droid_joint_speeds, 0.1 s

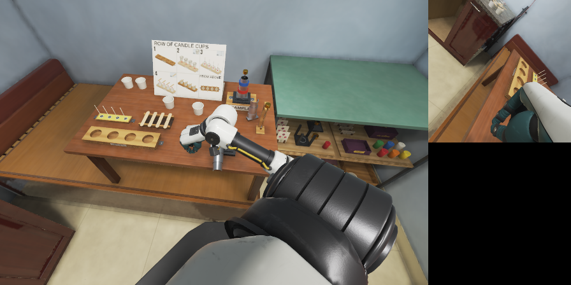R joints -8 40 124 50 -67 -22, 404 -282 137, 12 -4 -99, 75 66 7, 0, tips 15 41 124, 17 52 126, 7 44 68, -10 41 60, -22 40 55. Torso joints 445. Base. Head -45 52. Camera 45 -47 722, 44 -44 -78, -70 -71 0

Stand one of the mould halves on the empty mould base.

[0.03, -0.08, 0.03, -0.07, -0.08, 0.00, 1.00, 0.000, 0.000, 0.000, 0.003, 0.006, 0.010, 0.000, 0.000, 0.000, 0.000, 0.000, 0.000, 0.000, 0.000, 0.000, 0.000, -0.002, -0.007, 0.00, 0.00, 0.00]
